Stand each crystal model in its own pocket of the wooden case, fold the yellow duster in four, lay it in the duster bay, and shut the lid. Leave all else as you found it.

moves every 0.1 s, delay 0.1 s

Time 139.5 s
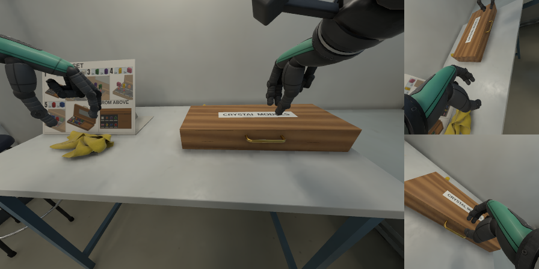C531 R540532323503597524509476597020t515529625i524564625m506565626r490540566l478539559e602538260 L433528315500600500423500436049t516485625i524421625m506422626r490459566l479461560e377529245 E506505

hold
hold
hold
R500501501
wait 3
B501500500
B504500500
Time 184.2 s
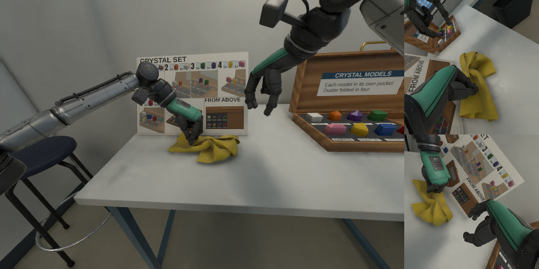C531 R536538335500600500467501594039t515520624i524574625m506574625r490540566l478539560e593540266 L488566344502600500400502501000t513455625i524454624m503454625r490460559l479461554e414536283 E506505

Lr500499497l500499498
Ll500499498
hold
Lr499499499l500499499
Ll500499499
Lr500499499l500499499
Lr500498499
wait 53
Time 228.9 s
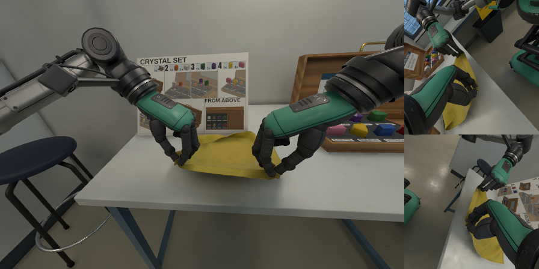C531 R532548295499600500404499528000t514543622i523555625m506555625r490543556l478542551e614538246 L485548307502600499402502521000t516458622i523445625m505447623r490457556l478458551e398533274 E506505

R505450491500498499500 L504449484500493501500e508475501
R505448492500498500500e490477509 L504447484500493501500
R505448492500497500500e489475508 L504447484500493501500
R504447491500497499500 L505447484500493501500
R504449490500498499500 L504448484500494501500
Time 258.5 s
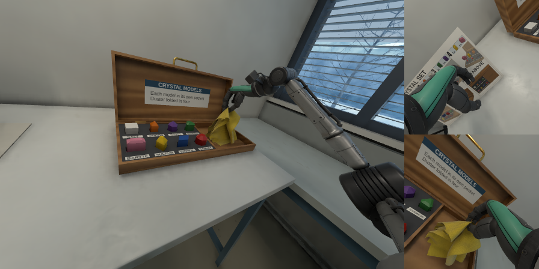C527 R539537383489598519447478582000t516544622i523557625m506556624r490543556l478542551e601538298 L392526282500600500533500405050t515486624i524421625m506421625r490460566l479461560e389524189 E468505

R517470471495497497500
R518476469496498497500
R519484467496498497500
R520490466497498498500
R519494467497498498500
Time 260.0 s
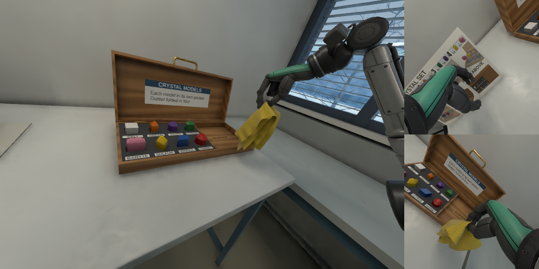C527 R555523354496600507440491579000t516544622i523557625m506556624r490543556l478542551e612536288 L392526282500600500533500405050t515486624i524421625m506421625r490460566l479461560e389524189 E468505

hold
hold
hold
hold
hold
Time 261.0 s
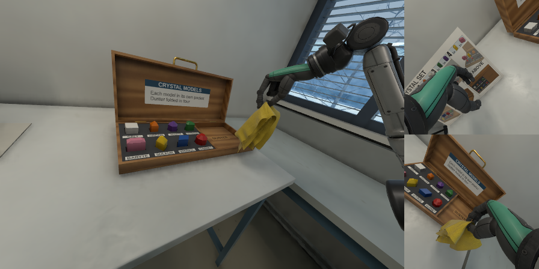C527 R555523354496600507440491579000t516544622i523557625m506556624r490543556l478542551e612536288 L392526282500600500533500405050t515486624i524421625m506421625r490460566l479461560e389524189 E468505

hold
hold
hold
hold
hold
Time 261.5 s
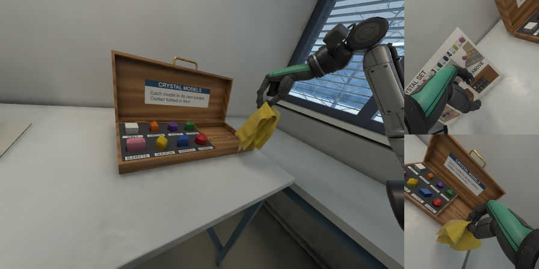C527 R555523354496600507440491579000t516544622i523557625m506556624r490543556l478542551e612536288 L392526282500600500533500405050t515486624i524421625m506421625r490460566l479461560e389524189 E468505

R500502501497501498500
R499507502494501496500
R497513505490502494500
R495518509487502492500
R492521513488502493500
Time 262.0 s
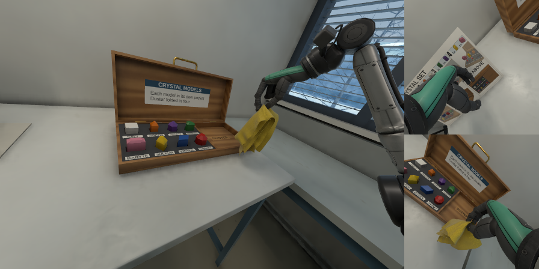C527 R555527355502600496441505581000t516544622i523557625m506556624r490543556l478542551e606535293 L392526282500600500533500405050t515486624i524421625m506421625r490460566l479461560e389524189 E468505

R491521517491502494500
R489519520495501496500e486497511
R488517522498501498500
R487516522
R486518523
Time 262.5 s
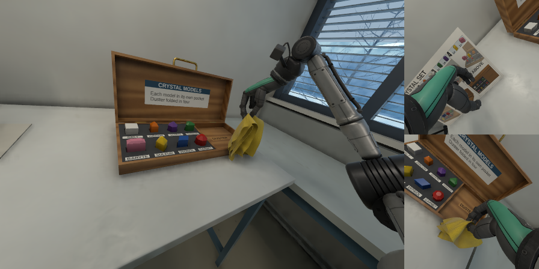C527 R549538365510598483444519581000t516544622i523557625m506556624r490543556l478542551e598535300 L392526282500600500533500405050t515486624i524421625m506421625r490460566l479461560e389524189 E468505

R486517524499500500500
R487517524
R487517523501501500500
R488517522502502500500
R488517522502502500500
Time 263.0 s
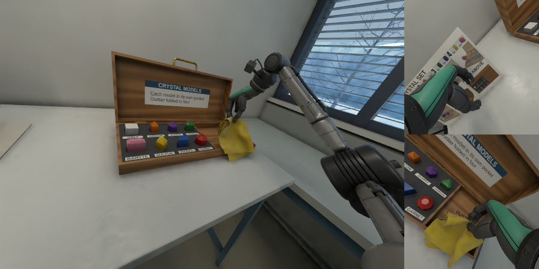C527 R542548378510598482445520581000t516544622i523557625m506556624r490543556l478542551e589536306 L392526282500600500533500405050t515486624i524421625m506421625r490460566l479461560e389524189 E468505

R487518522503502501500
R487518521504503502500
R489517520504503502500
R490516518504503502500
R491516516505503502500e497503502
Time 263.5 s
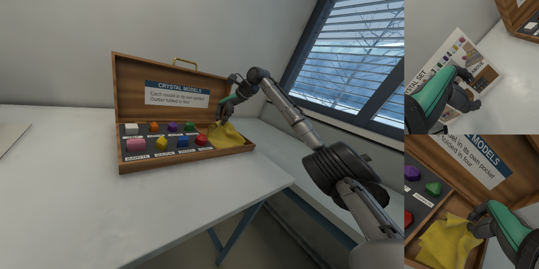C527 R535558390507599487449515584000t516544622i523557625m506556624r490543556l478542551e582539309 L392526282500600500533500405050t515486624i524421625m506421625r490460566l479461560e389524189 E468505

R492514513505502502500
R494512511504502502500
R496509508
R498506505502501501500
R498502502
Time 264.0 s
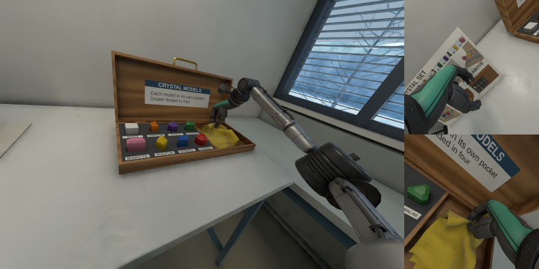C527 R532565396504600493451508587000t516544622i523557625m506556624r490543556l478542551e581540309 L392526282500600500533500405050t515486624i524421625m506421625r490460566l479461560e389524189 E468505

hold
hold
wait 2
Rt501508497i499494498m500496498r500499502l500500501
Rt500494500i500503499m500505500r500499504l501497503
Rt499484502i500509500m500511501r500497507l501498507
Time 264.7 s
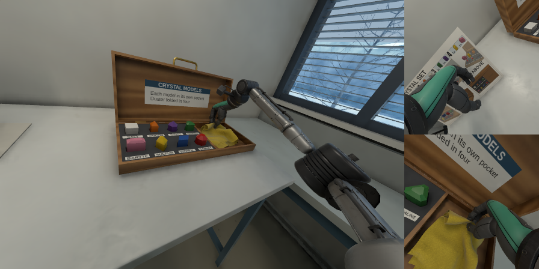C527 R531565396503600494452507587000t516544622i523557625m506556624r490543557l478541552e581540309 L392526282500600500533500405050t515486624i524421625m506421625r490460566l479461560e389524189 E468505

Rt499482502i500511500m500511501r500498507
Ri500508501r500499505l500500504
Rt500495501i500503501l500500502
Rr500500502
Ri500499500l500500501
hold
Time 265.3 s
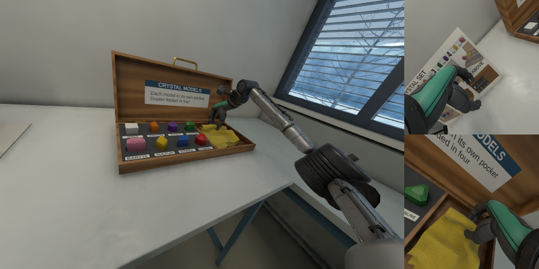C527 R531565396503600494452507587026t515526625i523567625m506568625r490540566l478539560e581540309 L392526282500600500533500405050t515486624i524421625m506421625r490460566l479461560e389524189 E468505

R500500500
hold
R500501499
R500500499
R501497500
R501490500
R500483499
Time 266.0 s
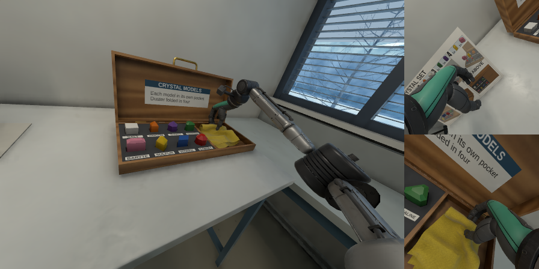C527 R532564396503600494452507587026t515526625i523567625m506568625r490540566l478539560e581540309 L392526282500600500533500405050t515486624i524421625m506421625r490460566l479461560e389524189 E468505

R500476498502500501500
R501471496504500502500
R503469492507500504500
R504470489511500506500
R505478489511500506500
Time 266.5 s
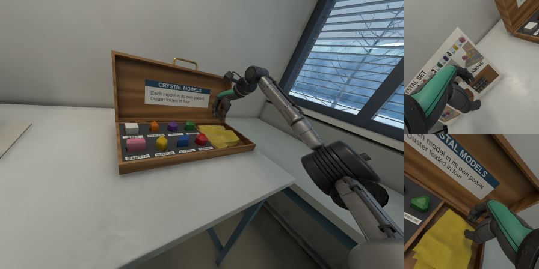C527 R532549394498600505452495587026t515526625i523567625m506568625r490540566l478539560e586538307 L392526282500600500533500405050t515486624i524421625m506421625r490460566l479461560e389524189 E468505

R503486492508499505500
R501493496
hold
hold
hold
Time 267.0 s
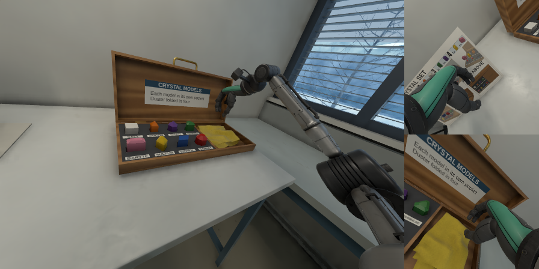C527 R533545392493599512451486586026t515526625i523567625m506568625r490540566l478539560e591539304 L392526282500600500533500405050t515486624i524421625m506421625r490460566l479461560e389524189 E468505

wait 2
R502502497t500495500i500505500m500505500
R505506495499500499500t500491500i500509500m500509500
R509511491498500499500
R513516488497500498500
R515519486496500498500
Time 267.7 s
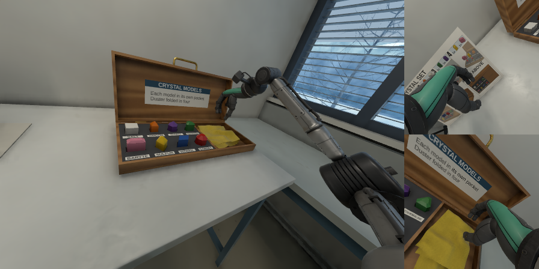C527 R536549389495599510451489587042t515518625i523575625m506576625r490540566l478539560e596540302 L392526282500600500533500405050t515486624i524421625m506421625r490460566l479461560e389524189 E468505

R515520485495500498500
R514522487496500498500
R512523490497500498500
R508523495497500499500
R505521498497500499500e506500495
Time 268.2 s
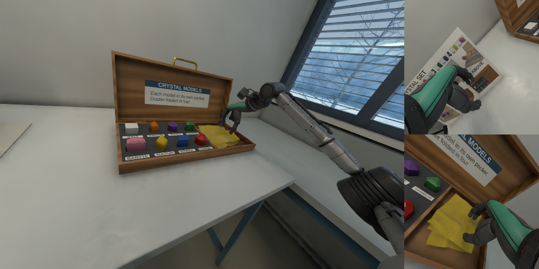C527 R542560383498600504451496587044t515518625i523576625m506577625r490540566l478539560e602543297 L392526282500600500533500405050t515486624i524421625m506421625r490460566l479461560e389524189 E468505

R503516499
R502509499
R501505499
hold
hold
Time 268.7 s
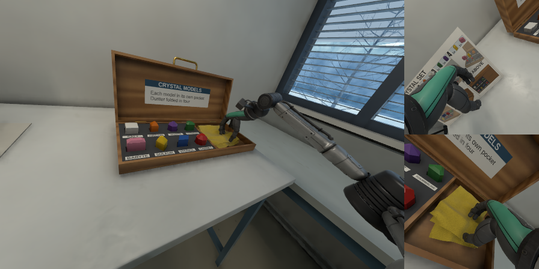C527 R544567382499600501451498587044t515518625i523576625m506577625r490540566l478539560e605543295 L392525282500600500533500405050t515486624i524421625m506421625r490460566l479461560e389524189 E468505

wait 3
R500500500
R500501500
R500502500
hold
R501501500500499500500
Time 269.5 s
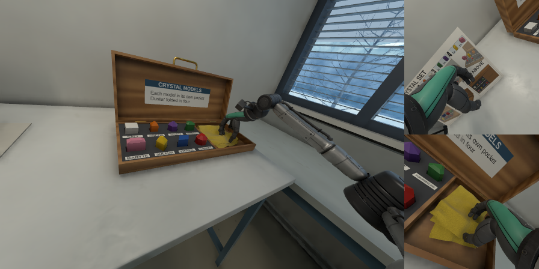C527 R544568382499600501451498587044t515518625i523576625m506577625r490540566l478539560e605543295 L392526282500600500533500405050t515486624i524421625m506421625r490460566l479461560e389524189 E468505

R504501500500497500500
R507501501500495500500
R509501502500494500500
R509501502500495500500t499499499
R508501502500495500500
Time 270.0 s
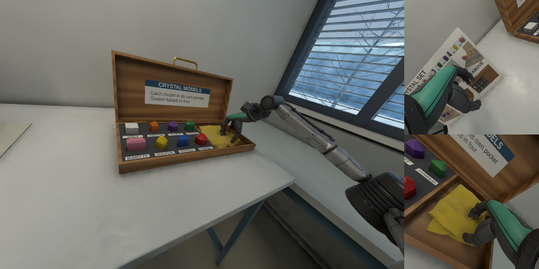C527 R547568383499600501444499583043t516518625i523576625m506577625r490540566l478539560e605543295 L392526282500600500533500405050t515486624i524421625m506421625r490460566l479461560e389524189 E468505

R508501502500494500500
R509502502500494500500
R508501502500495500500
hold
Rt498499501
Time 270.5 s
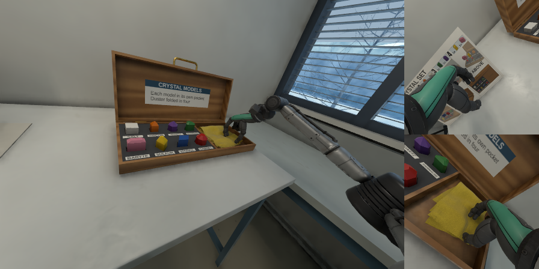C527 R551569384499600501437499577044t516518624i523576625m506577625r490540566l478539560e606543295 L392526282500600500533500405050t515486624i524421625m506421625r490460566l479461560e389524189 E468505

Rt497499501
hold
R500499500
R501495500
R499490499501500500500
R492483497503501502500
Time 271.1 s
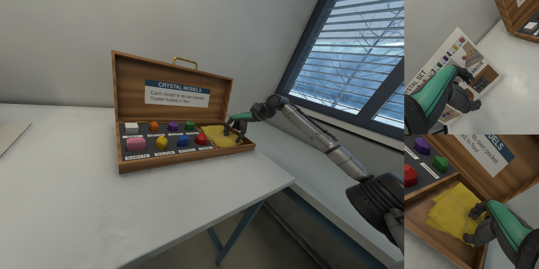C527 R551567383499600501437499578044t514517625i523576625m506577625r490540566l478539560e605543294 L392526282500600500533500405050t515486624i524421625m506421625r490460566l479461560e389524189 E468505

R482481493506503504500t501500500
R471483488509506506500
R462488485511508508500
R457493484512508509500
R459498484512507508500
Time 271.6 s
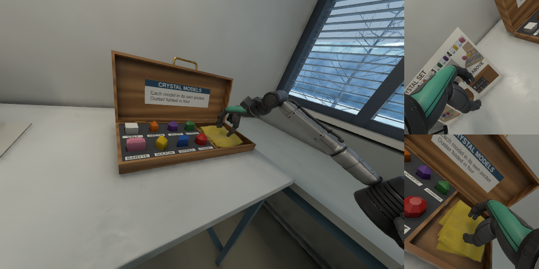C527 R536559379490598517446481582044t514517625i523576625m506577625r490540566l478539560e608543292 L392525282500600500533500405050t515486624i524421625m506421625r490460566l479461560e389524189 E468505

R468504487510505507500
R480509492506504505500
R491511496
R497509498
hold
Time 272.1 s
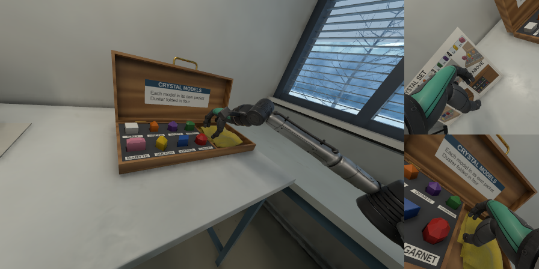C527 R524563375484594530454466582044t515517625i523576625m506577625r490540566l478539560e609544291 L392526282500600500533500405050t515486624i524421625m506421625r490460566l479461560e389524189 E468505

R500501500
hold
hold
R500502500
R500508500
R500511501
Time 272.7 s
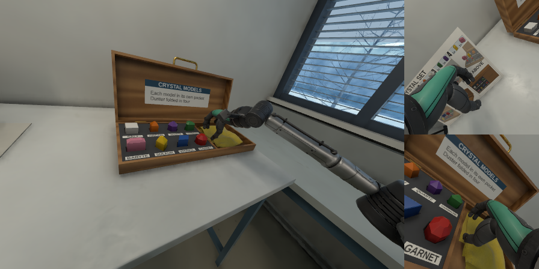C527 R524565375484594530454466582044t515517625i523576625m506577625r490540566l478539560e609545291 L392526282500600500533500405050t515486624i524421625m506421625r490460566l479461560e389524189 E468505

R500508501
R500504500
R500504499
R501504499
R503503497t501499500
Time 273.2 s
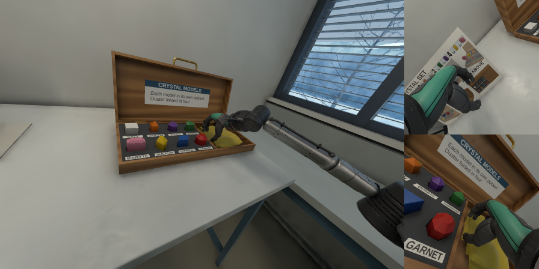C527 R524567375484594530454466582043t514519624i523576625m506577625r490540566l478539560e610545291 L392526282500600500533500405050t515486624i524421625m506421625r490460566l479461560e389524189 E468505

R504503495
R505503494
R506502494t500493500
R506502493t500491501
R506502493500500500500t500490501
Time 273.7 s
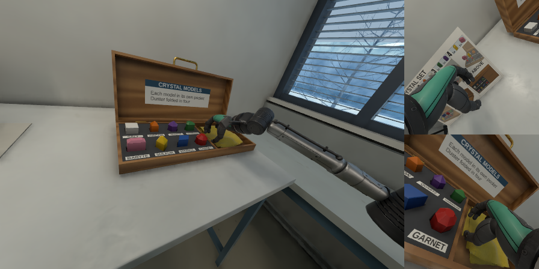C527 R526567372484594530454466582038t516523623i523576625m506577625r490540566l478539560e613544287 L392526282500600500533500405050t515486624i524421625m506421625r490460566l479461560e389524189 E468505

R506502493t499489501
R505503494t499488501
Rt499487501
Rt499486501
Rt498485501
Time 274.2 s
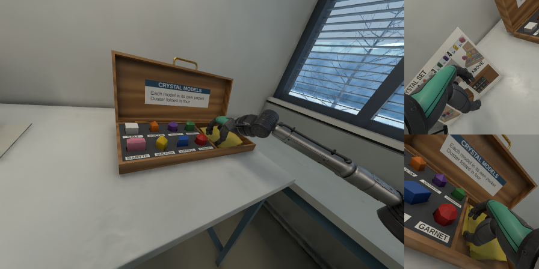C527 R528567370484594530454466582039t516522624i523576625m506577625r490540566l478539560e614543285 L392526282500600500533500405050t515486624i524421625m506421625r490460566l479461560e389524189 E468505

Rt498484501
R502503498t498484501
R504503496t498483501
R505504494t498483501
R505504493t498482500
R505504493
R506504494t498482500
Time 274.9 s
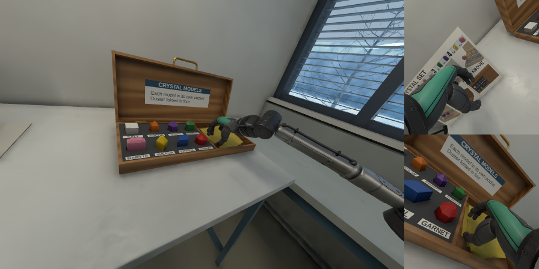C527 R529567368484594531454465582042t515519624i523576625m506577625r490540566l478539560e616542283 L392526282500600500533500405050t515486624i524421625m506421625r490460566l479461560e389524189 E468505

R505504495
R503505496t498483500
hold
hold
R501498500500500500500
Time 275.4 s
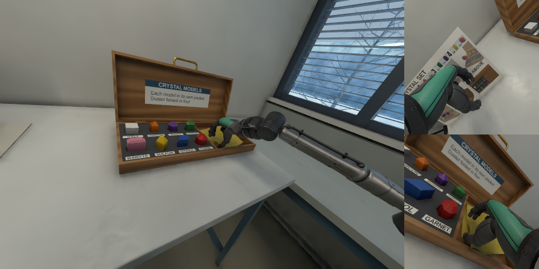C527 R530567367484594531454465582043t515518624i523576625m506577625r490540566l478539560e617542282 L392526282500600500533500405050t515486624i524421625m506421625r490460566l479461560e389524189 E468505

R502494499t499483500
R501485499
R499474501t501497500i500497500m500498500
R495464505t501511500i500491500m500492500
R491460509t501513500i500490500m500489500
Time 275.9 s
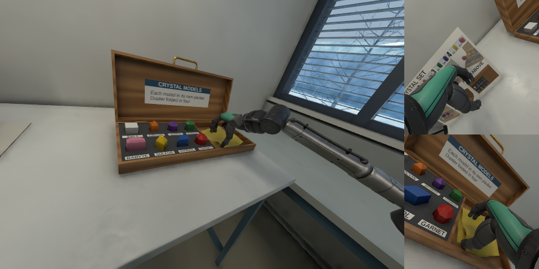C527 R530558367484594531454465582056t514504624i523574625m506576625r490540566l478539560e615542284 L392525282500600500533500405050t515486624i524421625m506421625r490460566l479461560e389524189 E468505

R487458513501500501500t501512500i500495500m500495500
R485459515502500501500t500512500i500497500m500496500
R488468513t500512500
R492479508501500501500t500504500m500499500
R497489504t501505499i500496499m500496499r500500499l500500499
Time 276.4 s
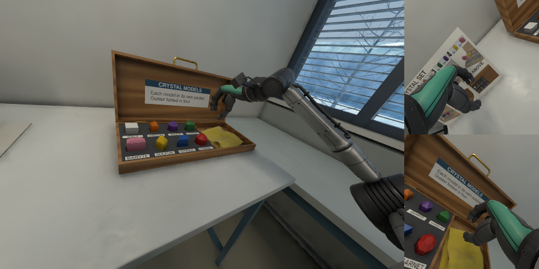C527 R524540373483593531455464581029t515522625i523566626m506566625r490540566l478539560e605542295 L392525282500600500533500405050t515486624i524421625m506421625r490460566l479461560e389524189 E468505

Rt500502500i500499500m500499500r499500500l501500500
Rt500504499i500498499
Rt501512498i499495499m500496499r500500498l500500498
R499499500t500501500i500501500m501500500r501500500l500500501
R496492501501500500500t500506499i500498500m500497499r500500499l500500499
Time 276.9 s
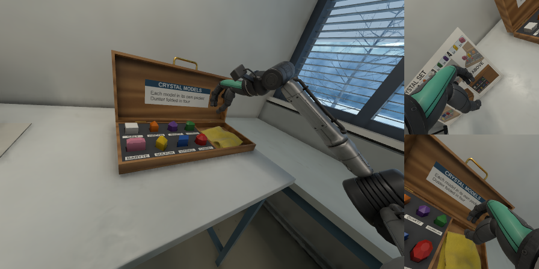C527 R523537374482593532455463581015t516532623i523561624m506563625r490540565l479539558e603542296 L392525282500600500533500405050t515486624i524421625m506421625r490460566l479461560e389524189 E468505

R493481502502500501500t499496501i501504501m500503501r500500501l500500501e491494507
R487467505504500502500e483490512
R481454507505500502500
R477446509506499503500
R475445510506500503500
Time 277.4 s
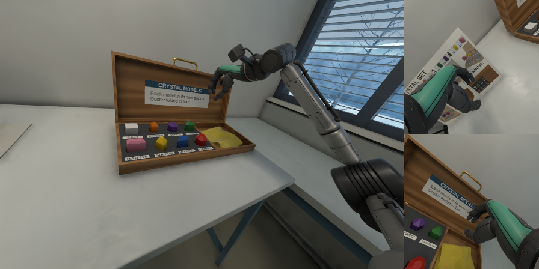C527 R516521378479590537456457579021t515529624i524565625m506565625r490540566l478539559e591537304 L392526282500600500533500405050t515486624i524421625m506421625r490460566l479461560e389524189 E468505

R473450513505500502500
R472457517504500502500e461475510
R470469523503500502500
R469480527503501501500
R469488529
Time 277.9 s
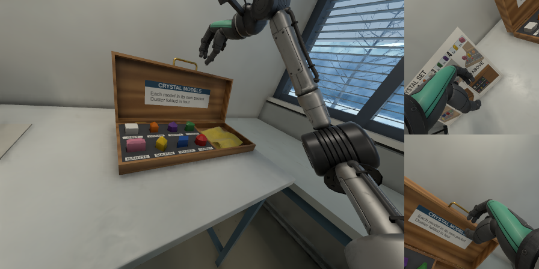C527 R502499386476587542457451576021t515529624i524565625m506565625r490540566l478539559e573527310 L392526282500600500533500406050t515486624i524421625m506421625r490460566l479461560e389524189 E468505

R472490528
R479493521
R487496514
R495498508
hold
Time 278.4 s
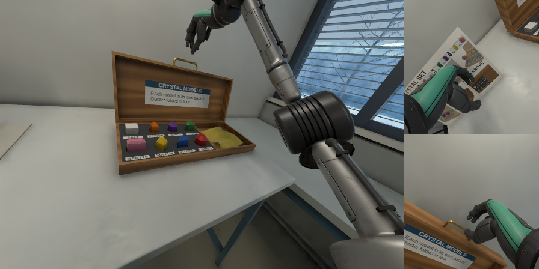C527 R488495399476587543457450575021t515529624i524565625m506565625r490540566l478539559e552517308 L392526282500600500533500405050t515486624i524421625m506421625r490460566l479461560e389524189 E468505

R500500500
hold
R500501500
R500503501
R499507503
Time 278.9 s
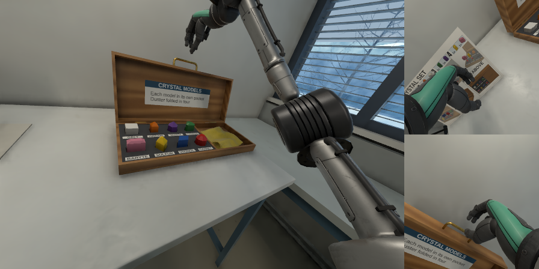C527 R488495399476587544457450575021t515529624i524565625m506565625r490540566l478539559e552518309 L392526282500600500533500405050t515486624i524421625m506421625r490460566l479461560e389524189 E468505

R497512505
R496516506
R497518507
R497517507500500501500
R498514506
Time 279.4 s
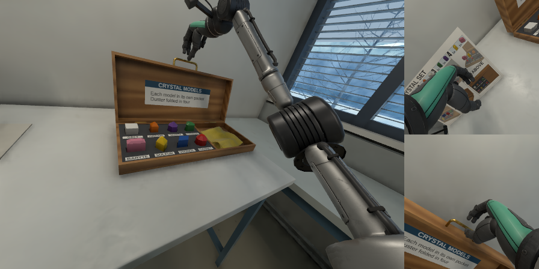C527 R487503402476586544457450575021t515529624i524565625m506565625r490540566l478539559e553523310 L392526282500600500533500405050t515486624i524421625m506421625r490460566l479461560e389524189 E468505

R499509504
R499504501
hold
hold
R500500500t500502500i500497500m500497500
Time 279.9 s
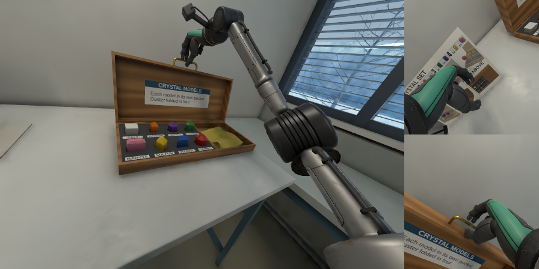C527 R486507404475586544458450575021t515529624i524565625m506565625r490540566l478539559e553524311 L392526282500600500533500405050t515486624i524421625m506421625r490460566l479461560e389524189 E468505

Rt500505500i500495500m500495500
Ri500495500m500495500
Rt500504500i500494500m500495500
Rt500503500i500494500m500495500
Rt500503500i500494500m500495500
